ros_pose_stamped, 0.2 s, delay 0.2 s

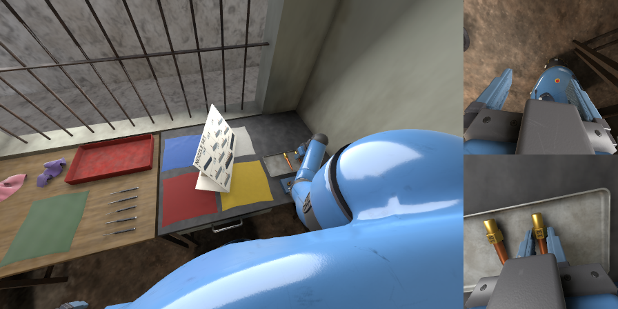R 430 -646 862, 25 -5 -97, -19 -98 0, 23. L 180 550 883, 0 0 -100, 71 -71 0, 94. Base. Head -25 54. Camera 97 -30 1661, 53 -24 -81, -41 -91 0
right_pose: {position: {x: 0.4298, y: -0.6461, z: 0.8617}, orientation: {x: 0.987, y: -0.097, z: 0.127, w: 0.011}}
right_gripper: {position: 0.0233}
left_pose: {position: {x: 0.1796, y: 0.5499, z: 0.8828}, orientation: {x: 0.924, y: 0.382, z: -0.002, w: 0.000}}
left_gripper: {position: 0.0940}
base: {forward: 0.0000, left: 0.0000, turn_left: 0.000}
head: {pan: -0.428, tilt: 0.947}

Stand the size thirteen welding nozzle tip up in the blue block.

right_pose: {position: {x: 0.4256, y: -0.6474, z: 0.9108}, orientation: {x: 0.967, y: -0.200, z: 0.155, w: -0.035}}
right_gripper: {position: 0.0001}
left_pose: {position: {x: 0.1795, y: 0.5500, z: 0.8827}, orientation: {x: 0.924, y: 0.382, z: -0.002, w: 0.000}}
base: {forward: 0.0000, left: 0.0001, turn_left: 0.000}
